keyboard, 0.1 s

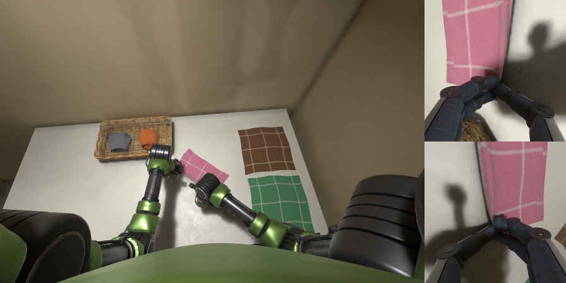R -6 917 207, 21 91 37, 52 -42 74, 0, tips 0 -5 142, 12 6 145, -12 6 145. L -180 918 329, 27 90 33, -53 42 -74, 0, tips 0 6 143, 12 -5 145, -12 -6 145. Base. Head -3 62. Camera 1744, 0 88 47, 100 0 0

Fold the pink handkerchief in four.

R> a1 s1 L> a1 s1 k1
